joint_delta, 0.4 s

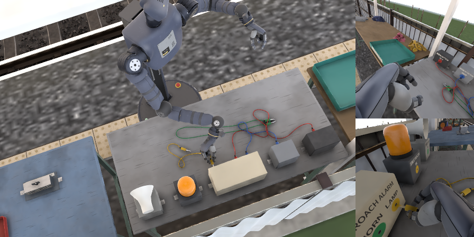R joints 34 4 -29 65 -37 -99 150, 647 -292 50, 63 -33 -71, -46 -89 0, 2, tips 17 35 125, 16 60 126, 7 45 64, -10 43 57, -22 41 52. L joints -14 45 30 130 55 -64 66, 479 341 262, 43 -61 -67, -81 -58 0, 13, tips 15 -27 124, 15 -67 125, 7 -44 74, -10 -40 66, -21 -39 60. Torso joints 779. Base. Camera 998 -743 1930, -32 26 -91, 76 65 -9

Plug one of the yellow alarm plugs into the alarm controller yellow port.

R509499503486502508500498t499508498i501492498m500500500l501500500 L500500500500500500500499t500500500i499499500m500500500r500500499l500500500 B500500500
